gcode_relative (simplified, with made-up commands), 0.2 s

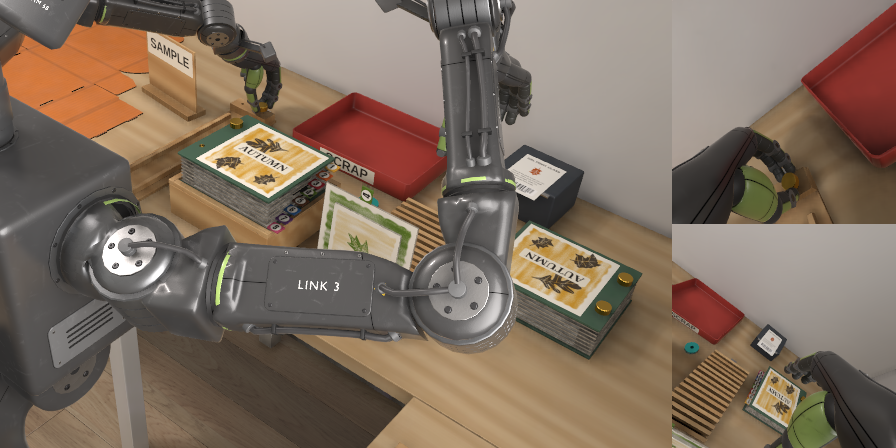R 448 -355 1105, 0 1 -100, 100 -1 0, 96, tips 15 -12 123, 21 106 124, 4 106 125, -13 107 122, -28 104 102. L 691 179 823, 0 0 -100, -100 0 0, 13, tips 15 -33 124, 24 -62 125, 6 -60 125, -10 -43 56, -22 -42 51. Base. Camera -381 -715 1632, 66 43 -62, 59 -80 7

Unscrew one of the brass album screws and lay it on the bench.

T2 G91 G1 X-0.5 Y-0.1 Z-4.1 A0.0 B0.0 C0.0 S0.3
